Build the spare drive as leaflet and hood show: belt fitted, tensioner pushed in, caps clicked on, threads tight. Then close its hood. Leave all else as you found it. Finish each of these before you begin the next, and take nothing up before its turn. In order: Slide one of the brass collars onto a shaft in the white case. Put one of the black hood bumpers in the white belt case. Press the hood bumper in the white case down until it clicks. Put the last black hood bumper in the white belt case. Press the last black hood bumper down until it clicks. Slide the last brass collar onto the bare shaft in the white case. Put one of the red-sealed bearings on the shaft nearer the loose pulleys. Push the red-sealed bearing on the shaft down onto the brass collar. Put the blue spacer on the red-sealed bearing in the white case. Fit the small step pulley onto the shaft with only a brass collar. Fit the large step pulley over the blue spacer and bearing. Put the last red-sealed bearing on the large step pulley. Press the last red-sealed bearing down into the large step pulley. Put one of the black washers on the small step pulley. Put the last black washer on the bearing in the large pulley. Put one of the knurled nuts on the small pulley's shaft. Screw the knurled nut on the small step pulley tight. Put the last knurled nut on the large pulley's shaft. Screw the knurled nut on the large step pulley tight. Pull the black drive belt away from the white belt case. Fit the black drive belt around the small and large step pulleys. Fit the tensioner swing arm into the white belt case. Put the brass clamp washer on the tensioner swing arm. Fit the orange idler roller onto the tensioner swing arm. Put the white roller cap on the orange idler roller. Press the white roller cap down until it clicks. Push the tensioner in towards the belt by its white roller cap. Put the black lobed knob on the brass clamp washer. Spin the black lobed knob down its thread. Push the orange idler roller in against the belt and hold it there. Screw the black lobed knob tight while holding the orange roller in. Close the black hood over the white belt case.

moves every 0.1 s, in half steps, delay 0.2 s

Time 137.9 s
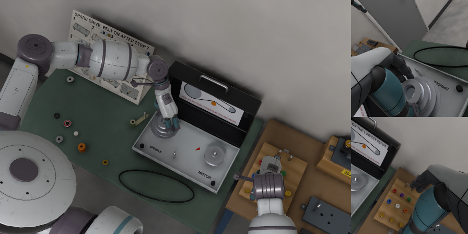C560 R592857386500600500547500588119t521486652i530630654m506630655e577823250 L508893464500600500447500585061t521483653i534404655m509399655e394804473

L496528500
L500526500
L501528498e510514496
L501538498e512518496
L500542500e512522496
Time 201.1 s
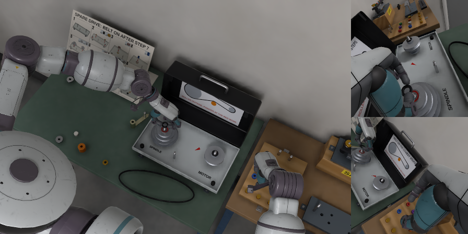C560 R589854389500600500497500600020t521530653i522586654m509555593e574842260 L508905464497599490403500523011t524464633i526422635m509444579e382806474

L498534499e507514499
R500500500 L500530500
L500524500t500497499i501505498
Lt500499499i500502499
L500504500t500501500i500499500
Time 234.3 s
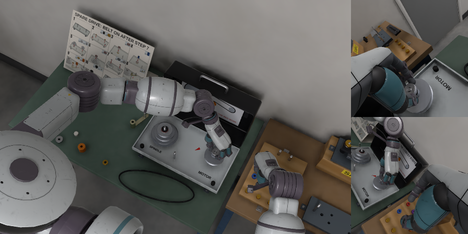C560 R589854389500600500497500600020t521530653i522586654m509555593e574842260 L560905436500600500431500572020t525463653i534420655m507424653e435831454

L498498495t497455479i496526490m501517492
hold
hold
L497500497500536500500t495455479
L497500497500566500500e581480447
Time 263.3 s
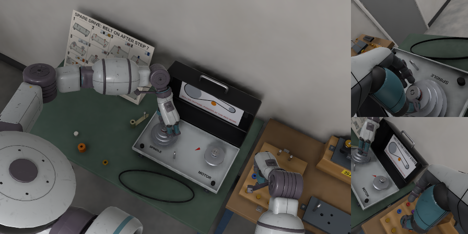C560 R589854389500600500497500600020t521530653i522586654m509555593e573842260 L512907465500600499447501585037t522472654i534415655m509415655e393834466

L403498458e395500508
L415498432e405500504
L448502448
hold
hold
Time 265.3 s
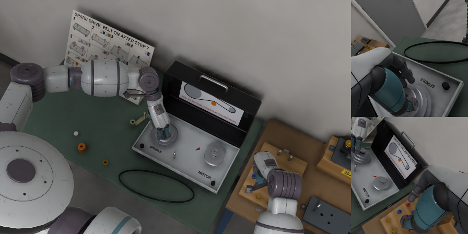C560 R588854388500600500497500600020t521530653i522586654m509555593e573843260 L501907460501600500447500585034t521469653i534415655m509415655e383835467

L504500543
L433498505
L402498459e394498510
L423498436e413496505
L492502456m501505498
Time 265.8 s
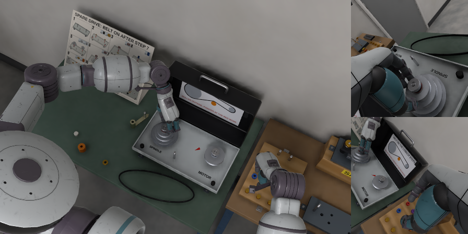C560 R590855389500600500497500600020t521530653i522586654m509555593e574842260 L507908467500600500448500585037t521469653i534409656m509414655e393834466

L564502496m501503499
L593502541
L573504565m500499500
L503498545m500499500e514492502
L433498505e434490512
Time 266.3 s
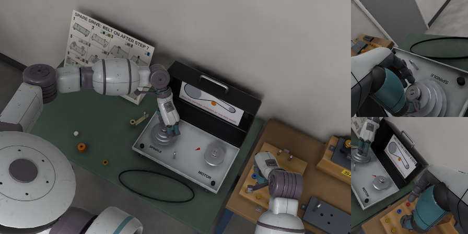C560 R589854389500600500497500600020t521530653i522586654m509555593e573842260 L512908465500600499448501585036t522472654i534415655m509415654e393835466

L403498458e396496511
L422500433e412502504
L492500456m500505499
L564502496
L595502543
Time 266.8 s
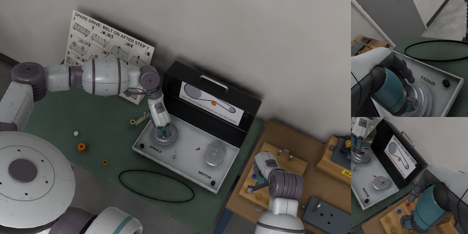C560 R589854388500600500497500600020t521530653i522586654m509555593e573842260 L501907462500600500447500585035t521469653i534414655m509412655e384834467

L572504567
L503500545e514492502
L431498504e435490510
L402496459e394496510
L422498433e412502503
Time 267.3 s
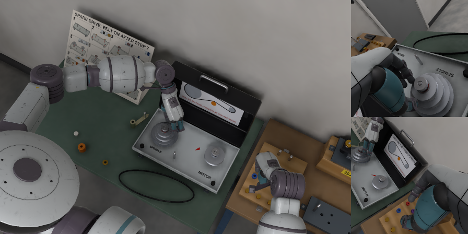C560 R590855389500600500497500600020t521530653i522586654m509555593e574842260 L512908469500600499448500585034t521469653i534415655m509415654e398835465

L491504455e485504500
L562502496
L584502537
L556504553
L506498526
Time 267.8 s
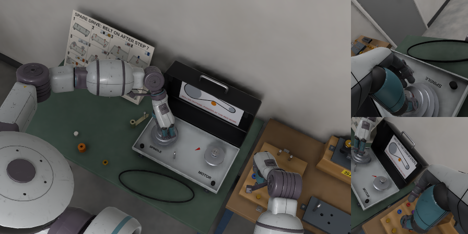C560 R588854388500600500497500600020t521530653i522586654m509555593e573842260 L505907461501600500448500585034t521469653i534415655m509415655e388834466

L464498492
L458498481
hold
L499500497
Lt500498500i500502500m500502500e501492503
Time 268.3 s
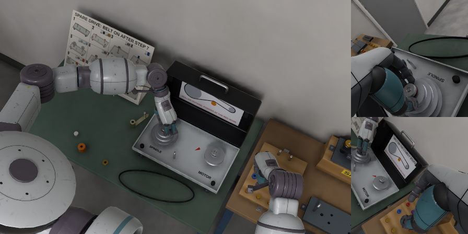C560 R589854389500600500497500600020t521530653i522586654m509555593e574842260 L507908465500600500448500585034t521469653i534415655m509415654e391835466

Lt500494500i500505500m500505500
Lt500491500i500508500m500508500
Lt500498500i500505500m500505500
Lt501498500i500501500m500501500
Lt503481494i499508497m500508496
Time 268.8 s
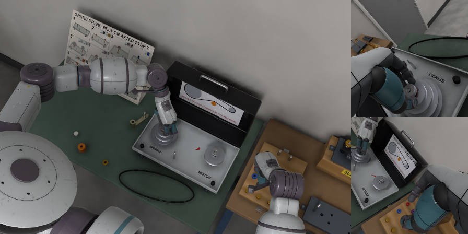C560 R589854389500600500497500600020t521530653i522586654m509555593e574842260 L508908464500600500448500585025t520465654i534420655m509420655e391834466

Lt505463486i497516494m499516492
Lt507452477i497523491m499523489
Lt507454479
hold
hold
hold
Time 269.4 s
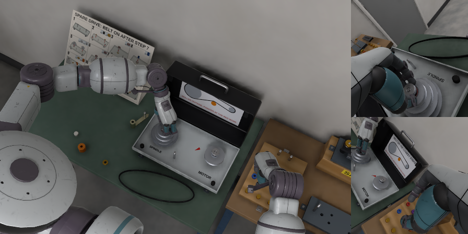C560 R589854389500600500497500600020t521530653i522586654m509555593e574842260 L508908465500600500448500585021t521462653i536422654m510420654e391834466

L499500497500538500500
L499500497500574500500
L502500496500594500500e606484490
L500500494501590503500
L498498495501560503500
L495498496501526503500t499454478
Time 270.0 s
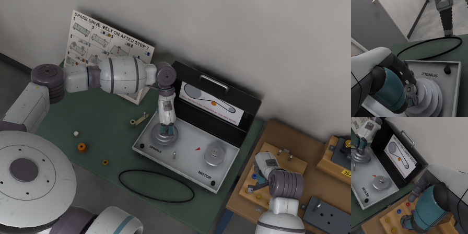C560 R589854389500600500497500600020t521530653i522586654m509555593e574842260 L508908465501600500484501599020t525462653i536422654m509422654e403833465

Lt497454478i495523491m498517491
hold
hold
L498500495500538500500t497455478m501518491
L498500495500568500500e561482488
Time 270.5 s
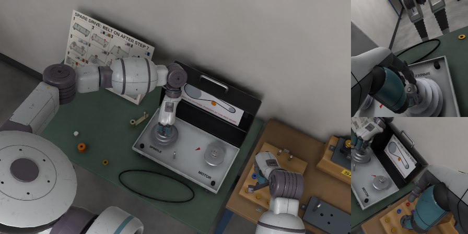C560 R589854389500600500497500600020t521530653i522586654m509555593e573842260 L508908465500600500510500600019t528462653i536422654m507424653e411832464

L499498493499556502500
Lt494455479
L497500497499508502500
L495498496500504500500t491455479i494521492
hold
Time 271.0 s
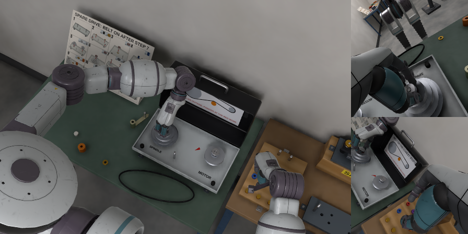C560 R590855389500600500497500600020t521530653i522586654m509555593e574842260 L508908464500600500540500592018t531462653i536423654m508424653e419829462

hold
Lt491455479
Lt495476492i499510497m500511496
Lt501500500i501500500m500501500
Lt501500500m500499500
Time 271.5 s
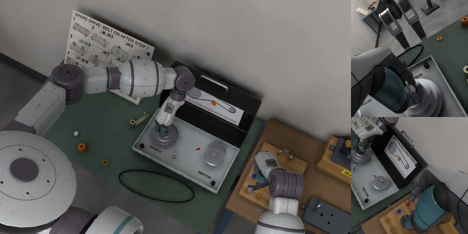C560 R589854389500600500497500600020t521530653i522586654m509555593e574842260 L507908465500600500540500591019t529462653i533424654m508422654e419829462

Lt500500499i500499500
Li499499500m500499500
Lt499499500i499499500m500499500
Lt498503500i499495500m500495500
Lt494505500i500492500m500494500
Lt491504499
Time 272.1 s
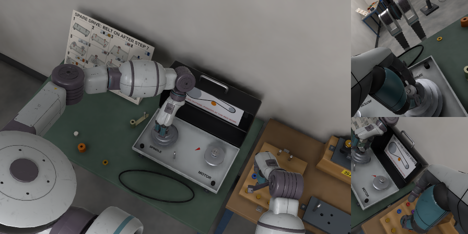C560 R589854389500600500497500600020t521530653i522586654m509555593e574842260 L507908464500600500541500591025t530466653i533421654m508420654e419829462

Li500498500m501499500
L500502500500480500500t497499500
L501502503500442500500
L498502504500412500500e418520516
L496500505500400500500t500499500
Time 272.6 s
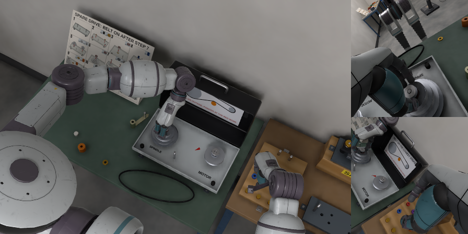C560 R589854388500600500497500600020t521530653i522586654m509555593e573842260 L508907464500600500538500593035t522470653i533415654m509415654e419829462

L497498503499420497500
L497500503499458497500
L499500502499486497500
hold
hold
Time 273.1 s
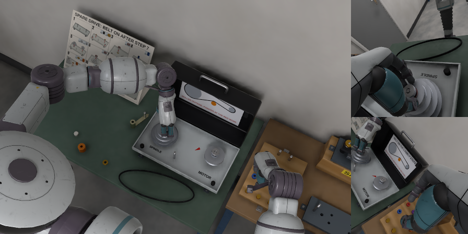C560 R588854389500600500497500600020t521530653i522586654m509555593e573842260 L507908464500600500474499597034t522469653i533415654m509415654e400834465

hold
L497498501t500497500i501502500m500502500
Lt500493500i501505500m500506500
Lt500491500i500508500m500509500
Lt500497500i500503500m500499500
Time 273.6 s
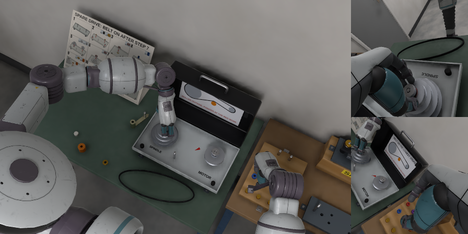C560 R589854389500600500497500600020t521530653i522586654m509555593e573842260 L507908464500600500473500596033t522469653i533416654m509416654e399834465

Lt501487496i499503499m499505497
Lt502471489i498509496m499512494
Lt503468488i498512496m499515494
Lt503466486i498514495m499517493
Lt504463484i498516494m499519492
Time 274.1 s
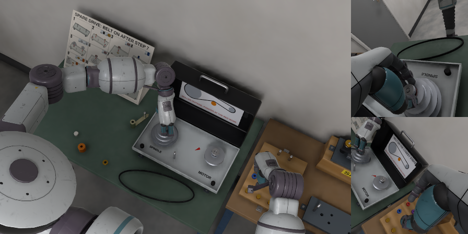C560 R589854389500600500497500600020t521530653i522586654m509555593e573842260 L507908465500600500473500596023t522463653i533421654m509419654e399834465

Lt504459481i497518493m499521490
hold
Lm499521491
hold
L503498499500506500500
L503498499500534500500e539488499
L503498497500564500500
L503500497499582502500
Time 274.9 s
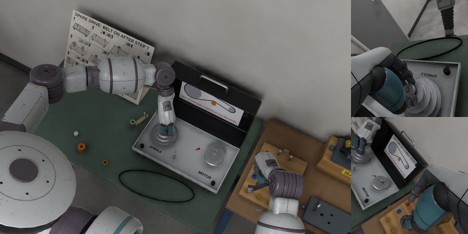C560 R589854389500600500497500600020t521530653i522586654m509554593e573842260 L507908465500600500476500597021t523461652i533421653m509419653e400834465

L502498496499580502500e584478485
L499498497501554503500t496461482
hold
Lt491461482i498519494m500517493
L498498499500502500500
